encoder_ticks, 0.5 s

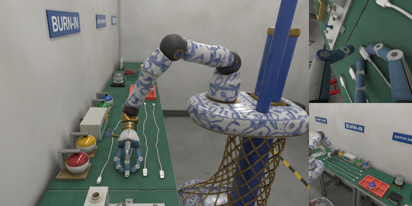R joints -34 70 -26 97 -73 -73 -155, 496 316 22, -1 82 -57, 0 -57 -82, 28, tips 0 -22 147, 19 11 147, -19 10 147. Torso joints 580. Base. Camera 441 946 535, -5 -93 -37, -100 4 4
1659,2850,1757,3148,1213,1217,283,28,0,-22,147,19,11,147,-19,10,147,580,0,0,2048

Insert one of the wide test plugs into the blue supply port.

1660,2854,1758,3145,1214,1218,283,28,0,-22,147,19,12,147,-19,11,147,580,0,0,2048
